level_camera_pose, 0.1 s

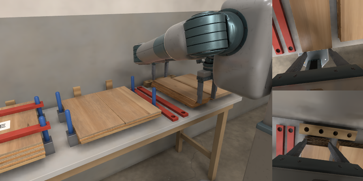R 161 452 1296, -1 100 3, 86 -1 50, 96. L 376 454 931, 2 100 -3, 86 0 50, 97. Base. Camera 524, -1 39 92, 100 2 0
R540613574499600503586499550096 L594613483502600497586500550097 B500500500

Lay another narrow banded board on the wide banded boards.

R541613571501600500586499551095 L592614486500600500586500551096
